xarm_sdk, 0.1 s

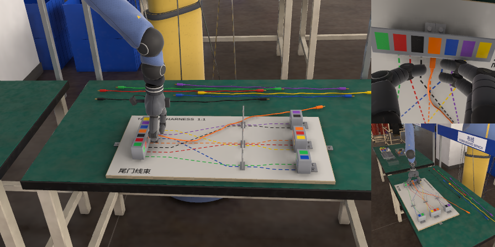R 562 -629 41, -5 -3 -100, -72 70 1, 25, tips 0 -25 159, 15 23 160, -15 23 160. Base. Camera 1667 -1316 882, -68 51 -52, 62 78 -6
arm.set_servo_cartesian([561.8, -629.3, 41.5, 179.5, -3.3, -134.0])
arm.set_gripper_position(139)
arm.move_thumb(0.0, -24.8, 158.5)
arm.move_index(15.2, 22.6, 159.6)
arm.move_middle(-15.2, 22.7, 159.7)
base.move(0.0, 0.0, 0.0)

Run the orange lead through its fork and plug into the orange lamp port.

arm.set_servo_cartesian([562.1, -628.5, 54.8, 179.4, -3.3, -134.0])
arm.set_gripper_position(138)
arm.move_thumb(0.0, -24.9, 158.8)
arm.move_index(15.2, 22.8, 159.8)
arm.move_middle(-15.2, 22.9, 160.1)
base.move(-0.1, -0.1, 0.0)
